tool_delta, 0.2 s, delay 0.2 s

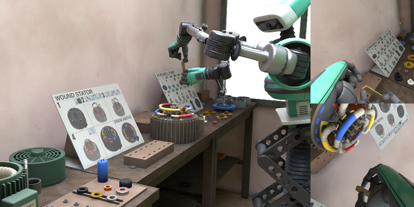R 149 226 1870, -43 8 90, -87 24 -44, 3, tips 18 33 106, 19 59 108, 6 44 65, -10 42 58, -22 41 52. L 129 140 1848, 13 94 31, 50 21 -84, 10, tips 17 -29 106, 18 -65 108, 6 -43 74, -10 -40 66, -21 -39 59. Base. Camera 1250, 0 18 98, 100 -1 0

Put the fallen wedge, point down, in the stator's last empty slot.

R500500500500500500497t500503498i501496498m500500500r500500500l501500500 L501501516500501502494t500495501i500505500m500500500r501500500l501500500
